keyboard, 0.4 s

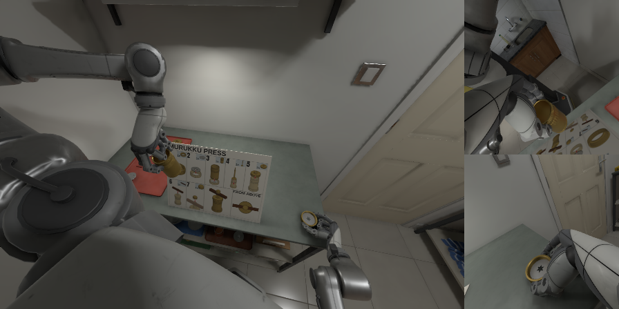R 332 669 246, -46 53 71, 84 1 54, 37, tips 13 15 134, 17 87 136, 7 48 68, -11 46 60. L -203 335 302, 12 98 15, 24 -17 95, 47, tips 13 -19 134, 26 -81 136, 7 -82 136, -11 -46 60. Base. Head 32 47. Camera 685, 0 73 68, 100 0 0

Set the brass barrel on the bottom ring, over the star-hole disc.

R> x15 L> d103 f4 s29 k3 e5 l4 x15
